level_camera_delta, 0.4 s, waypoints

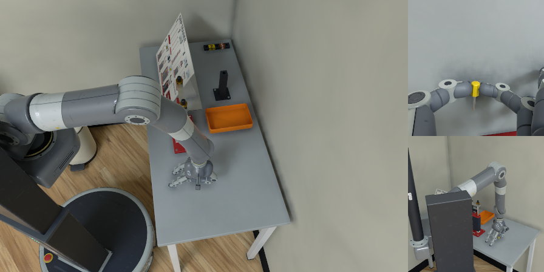R 8 1224 569, 0 100 0, -100 0 8, 9, tips 0 -19 158, 30 112 168, 0 14 159, -30 106 171. Base. Camera 1981, 2 84 55, 100 -3 0

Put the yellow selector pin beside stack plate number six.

R470470530506527500491t500502499i500494503m500496498r500494503 B500500500
